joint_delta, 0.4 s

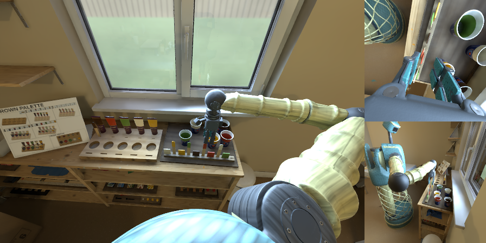R joints 109 97 71 139 88 92 -7, 424 -450 193, 0 -1 -100, 75 -66 0, 36. Torso joints 665. Base. Head -37 42. Camera 117 -51 740, 60 -44 -67, -60 -80 0

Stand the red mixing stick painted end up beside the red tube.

R495501493502492493501500 B500500500
